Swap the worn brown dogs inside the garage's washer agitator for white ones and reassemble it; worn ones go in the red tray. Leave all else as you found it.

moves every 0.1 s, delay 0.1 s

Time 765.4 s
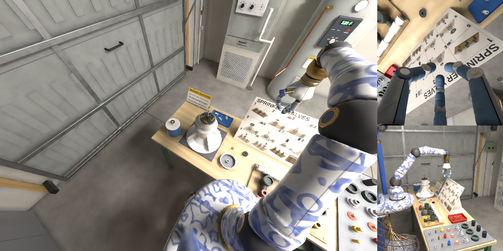C556 R614613351500600500529500596018t500483647i515509646m485508646e576548279

R499500500 B499538500
B500544500
B499548500
B499552500
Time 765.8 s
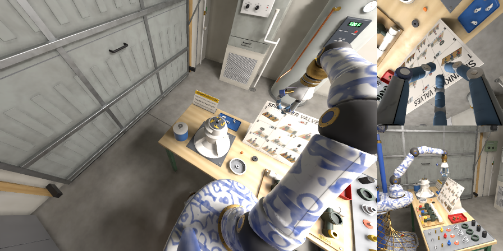C556 R614613351500600500529500596018t500483647i515509646m485508646e576547279

B499554500
B499555500
B499554500
B499551500
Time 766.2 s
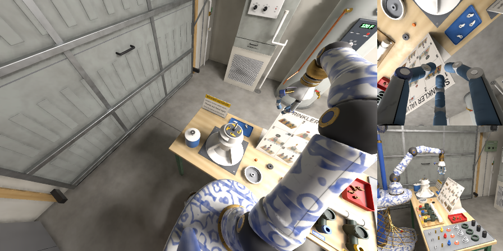C556 R615613351500600500529500596018t500483647i515509646m485508646e576547279

B499548500
B499544500
B499538500
B500531500
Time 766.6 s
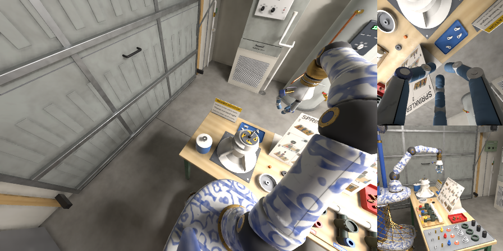C556 R615613351500600500529500596018t500483647i515509646m485508646e577547279

B500524500
B500516500
B499508500
hold
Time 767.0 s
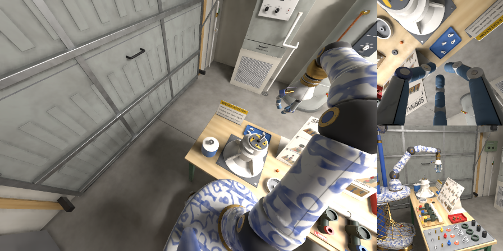C556 R615613351500600500529500596018t500483647i515509646m485508646e577547279

hold
hold
hold
R502510502500496500500
R504522504500492500500
